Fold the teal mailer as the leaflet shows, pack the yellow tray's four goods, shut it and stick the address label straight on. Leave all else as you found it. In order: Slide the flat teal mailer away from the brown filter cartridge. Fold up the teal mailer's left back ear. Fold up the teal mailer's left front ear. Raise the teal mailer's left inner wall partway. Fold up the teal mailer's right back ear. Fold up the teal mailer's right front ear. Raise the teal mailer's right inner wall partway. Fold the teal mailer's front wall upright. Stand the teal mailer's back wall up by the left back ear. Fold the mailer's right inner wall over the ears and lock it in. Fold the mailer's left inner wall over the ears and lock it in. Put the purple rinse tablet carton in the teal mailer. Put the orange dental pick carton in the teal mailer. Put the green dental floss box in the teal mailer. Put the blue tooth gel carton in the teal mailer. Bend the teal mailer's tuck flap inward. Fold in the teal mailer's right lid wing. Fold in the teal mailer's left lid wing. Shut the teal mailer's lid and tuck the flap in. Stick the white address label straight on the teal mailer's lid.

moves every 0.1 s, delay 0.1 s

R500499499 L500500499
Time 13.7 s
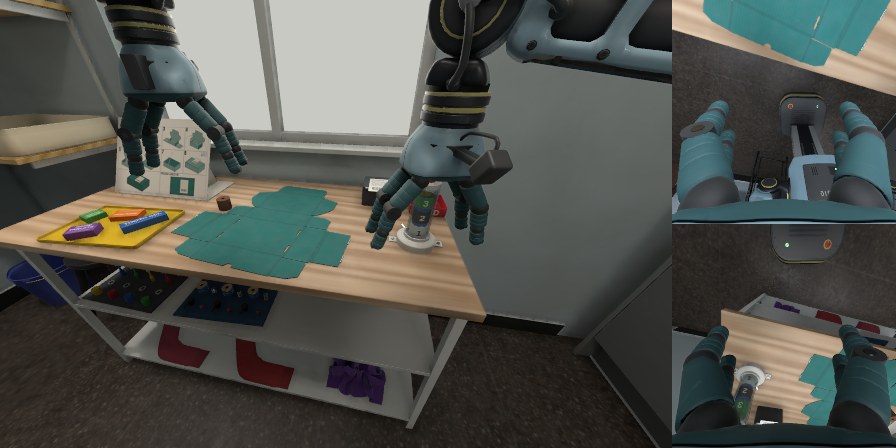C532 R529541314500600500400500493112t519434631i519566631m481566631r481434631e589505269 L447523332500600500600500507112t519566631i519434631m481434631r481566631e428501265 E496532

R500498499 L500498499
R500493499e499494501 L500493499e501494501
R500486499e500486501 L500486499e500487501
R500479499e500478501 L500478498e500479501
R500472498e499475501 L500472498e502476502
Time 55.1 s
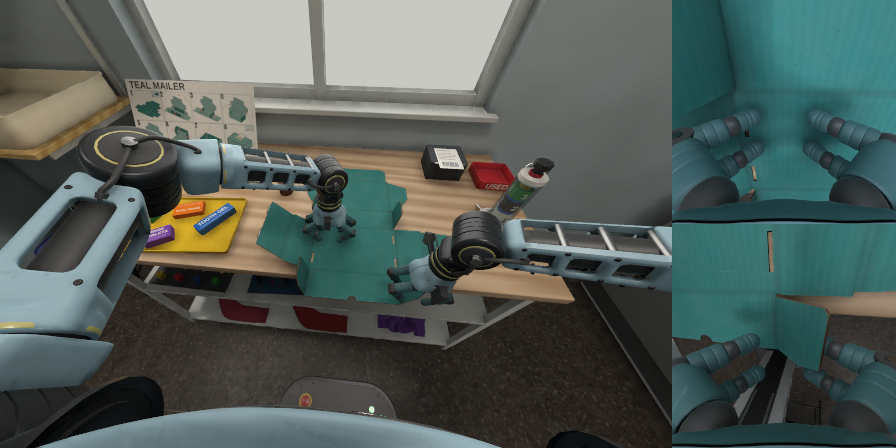C550 R538619301479598502597521492039t519472612i519527612m481528612r481473612e615543271 L495629346500600500600500491039t519528612i519472612m481472612r481528612e434545311 E506550

R461493504
R461504503i500499499e471496532 Lt500503501r500507503
R463513503
R468522502
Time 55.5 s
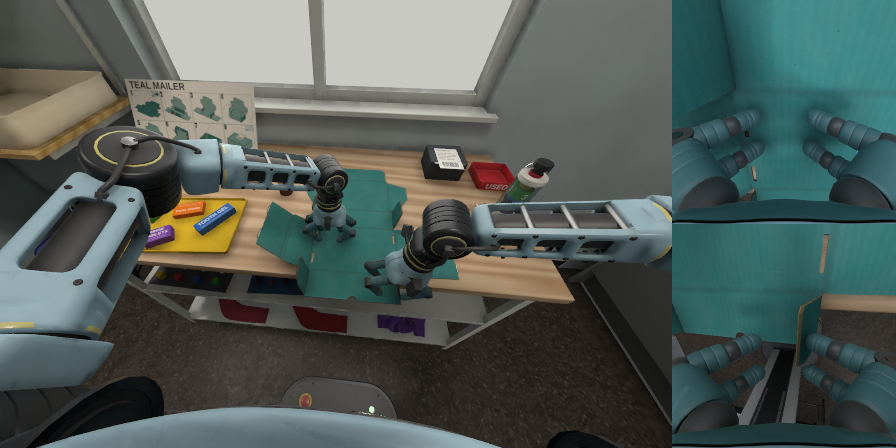C550 R525618302480598501598521492038t519472612i519527611m481528612r481473612e605542282 L495629346500600500600500491039t519528612i519472612m481472612r481528612e434546311 E506550

R474525502 Li500496501
R486507503 Lm500494503
R497482503i500501501
R511464502
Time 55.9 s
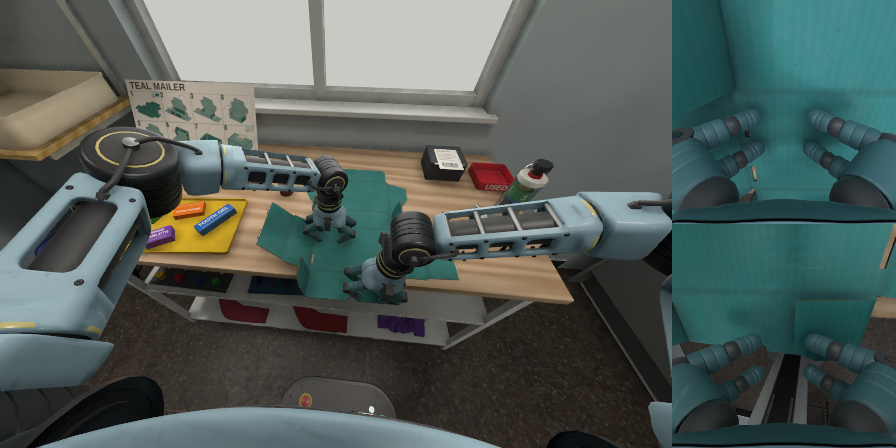C550 R518623303479598501598521492038t519472612i519526610m481528612r481473612e600544286 L495629346500600500600500491039t519528612i519472612m481472612r481528612e434546310 E506550

R521460501 Lr500506503
R534466500i500501501
R544474501 Li500497501
R549487508
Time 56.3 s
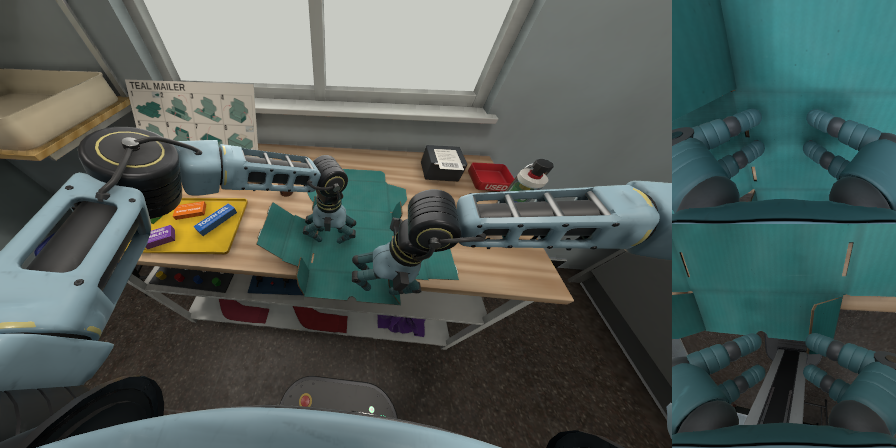C550 R526611303479598502597521492039t519472612i519527612m481528612r481473612e609540277 L495629346500600500600500491039t519528612i519472612m481472612r481528612e434546311 E506550

R550500517e526504467
R549511525
R548516530
R548519532
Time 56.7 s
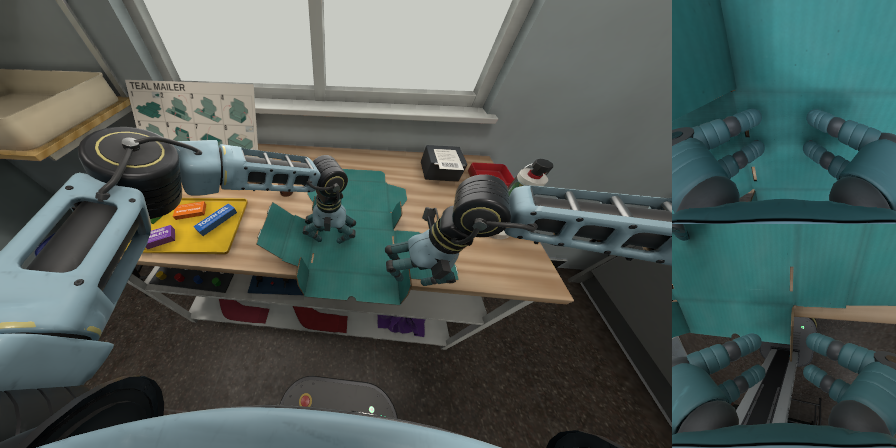C550 R543611309478598501597522492039t519472612i519528612m481528612r481473612e617542267 L495629346500600500600500491039t519528612i519472612m481472612r481528612e434546311 E506550

R548519533 Lt500502501
R548520533
R548520534
R547520534
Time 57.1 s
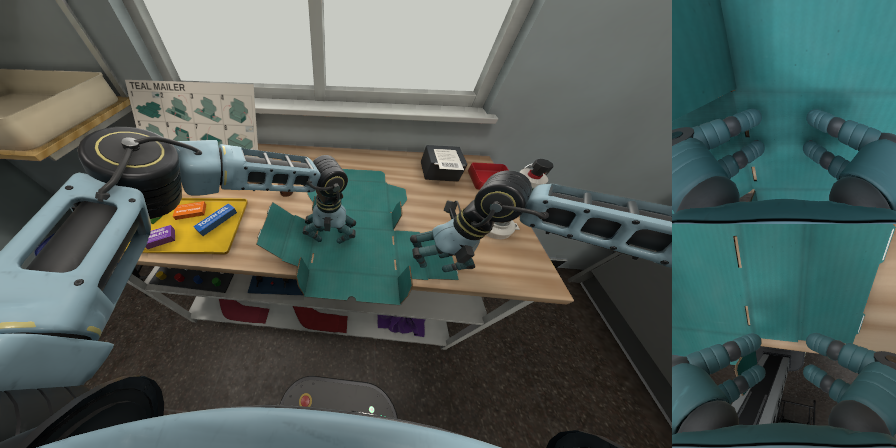C550 R559617321478598501597522492039t519472612i519528612m481528612r481473612e619546264 L495629346500600500600500491039t519528612i519472612m481472612r481528612e434546311 E506550

R545519532
R533514523
Lt500502500m500495502
hold
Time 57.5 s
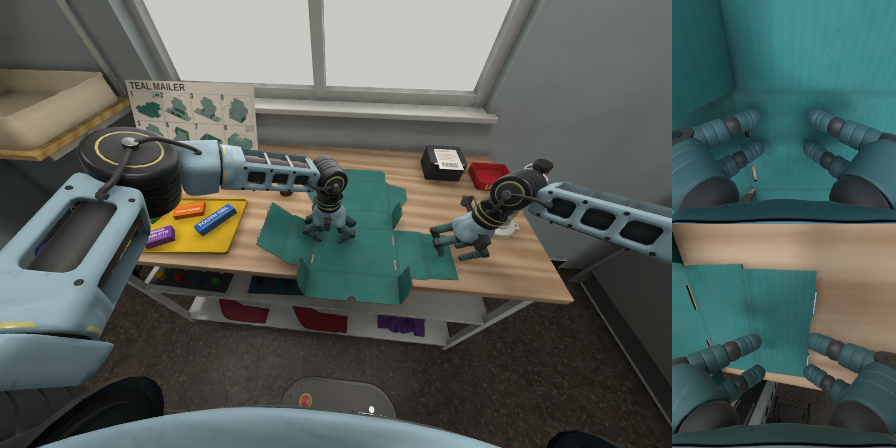C550 R573623330478598501597522492039t519472612i519528612m481528612r481473612e619548265 L495629346500600500600500491039t519528612i519472612m481472612r481528612e434546311 E506550

Lr500506502
hold
hold
R499506501
R499512500
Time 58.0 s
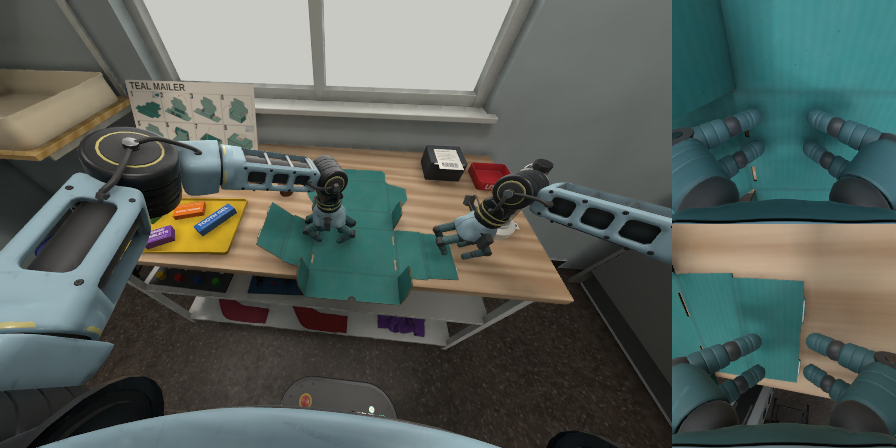C550 R574623331479598501597521492039t519472612i519528612m481528612r481473612e619549265 L495629346500600500600500491039t519528612i519472612m481472612r481528612e434546311 E506550

R498516500e497502505
R497516499
R495512500 Li500498500
R492506501
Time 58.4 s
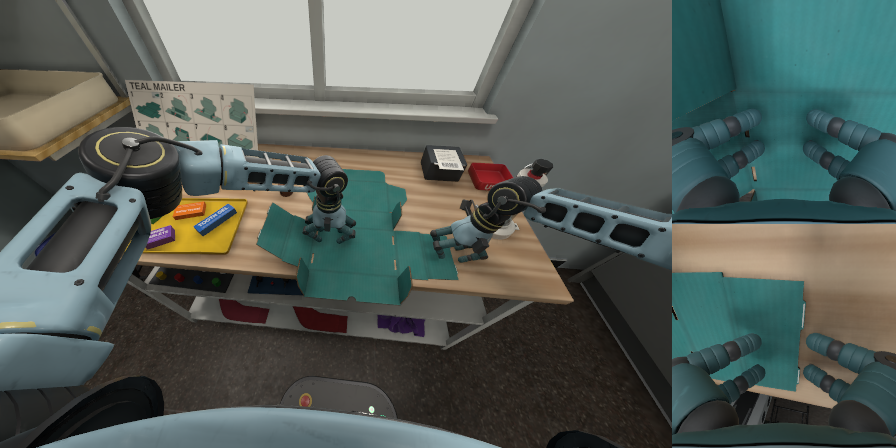C550 R573628331479598501597521492039t519472612i519528612m481528612r481473612e618550266 L495630346500600500600500491039t519528612i519472612m481472612r481528612e434546311 E506550

R490502501
R489501501
R492498501
R494495501
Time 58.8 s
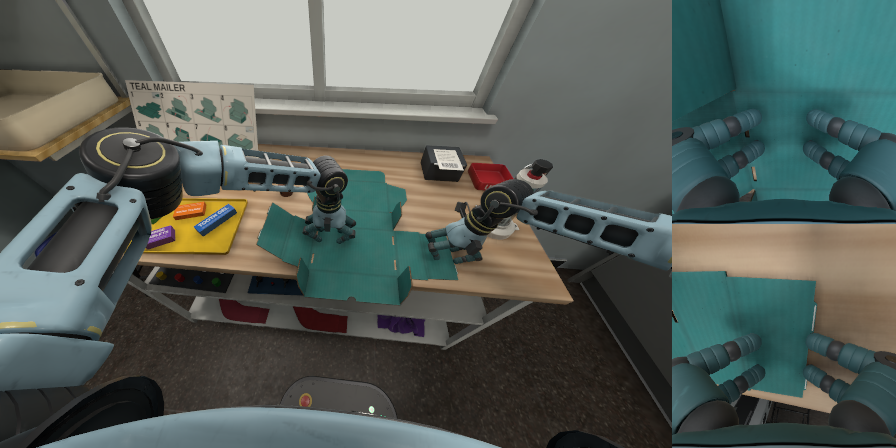C550 R571629331479598502598521492039t519472612i519528612m481528612r481473612e617550268 L495630346500600500600500491039t519528612i519472612m481472612r481528612e434546311 E506550

R494492501
R494488501500500500500
R493483501
R490480501i500498498m500498498
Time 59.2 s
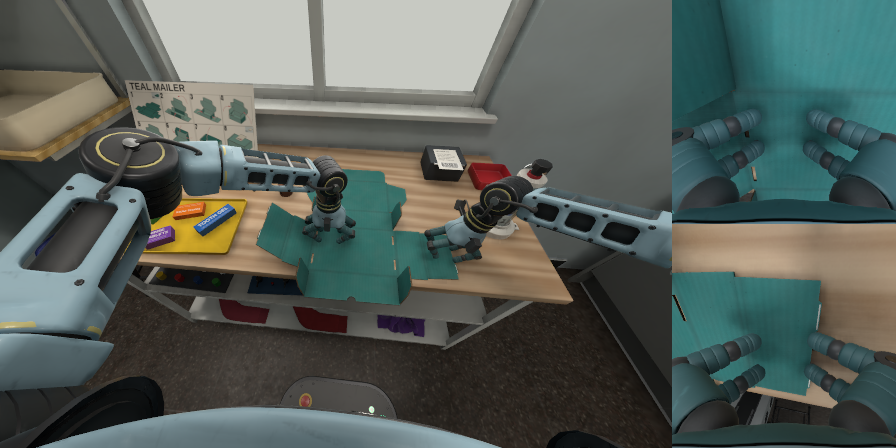C550 R570626331480598502598521492041t519472612i519529613m481529613r481473612e617549267 L495630346500600500600500491039t519527612i519472612m481472612r481528612e434546311 E506550

R486478502i500497498
R482477502i500497497m500497497 Lm500496502
R477478502
R477481502i500496497
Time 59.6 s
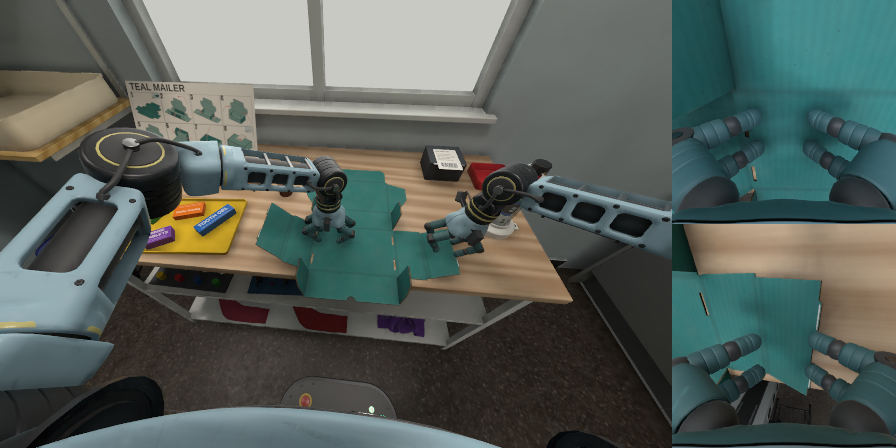C550 R566618332480598502598520491041t519472612i519529613m481529613r481473612e616546268 L495630346500600500600500491039t519527612i519472612m481472612r481527612e433546311 E506550

R495490501i500497497m500497498 Lr500506503
R518500499 Li500498501
R532515498i500499500m500499500
R531528497i500501501m500501501e508508487
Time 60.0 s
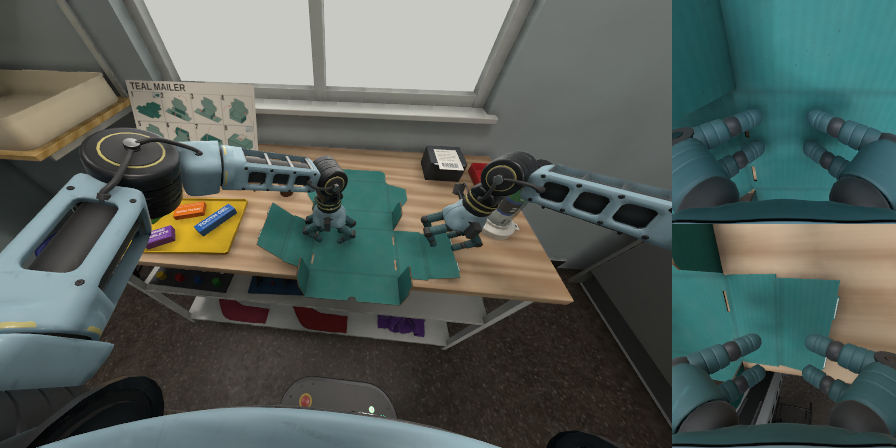C550 R567615331480598502598520492037t519472612i519526610m481526611r481473612e618546266 L496630346500600500600500491038t519527612i519473612m481472612r481528612e434546310 E506550

R518538498i500502502e502508497 Lt500502501
R505538500m500502501
R489527501
R479512502
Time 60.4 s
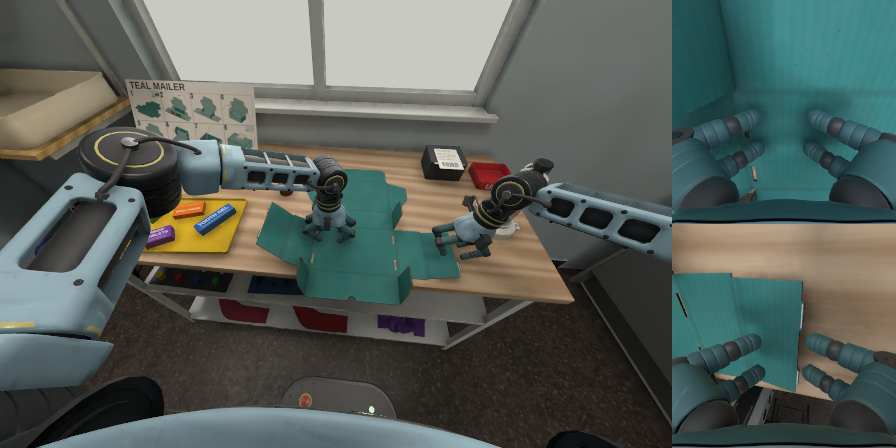C550 R573626331479598501597521492039t519472612i519527612m481527612r481473612e618548267 L495629346500600500600500491039t519527612i519473612m481472612r481528612e434546310 E506550

R478494502
R481480502500500501500 Li500497501
R482468502501500505500
R479461502501500508500
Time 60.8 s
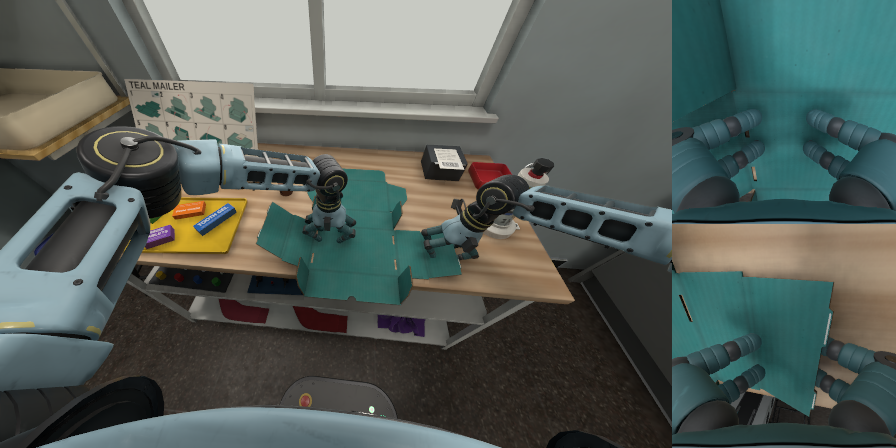C550 R566624331479598502597521492039t519472612i519528612m481528612r481473612e616547268 L495629346500600500600500491039t519527612i519473612m481472612r481528612e434546310 E506550

R474458502501500510500
R469458503500500510500
R464462503500500510500
R459466504500500510500
